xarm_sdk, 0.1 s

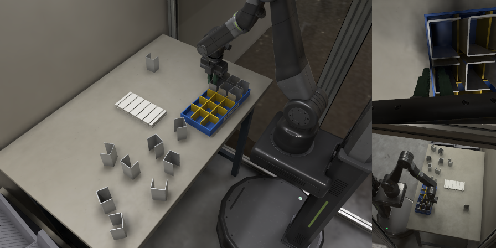R 471 -76 66, 0 0 -100, -100 6 0, 14. Base. Camera -22 839 960, 38 -54 -75, -82 -57 0
arm.set_servo_cartesian([471.1, -76.1, 66.1, 180.0, -0.2, -93.5])
arm.set_gripper_position(109)
base.move(0.0, 0.0, 0.0)

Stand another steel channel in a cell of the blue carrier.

arm.set_servo_cartesian([470.8, -76.1, 65.7, 179.9, -0.3, -93.5])
arm.set_gripper_position(182)
base.move(-0.1, -0.1, 0.0)
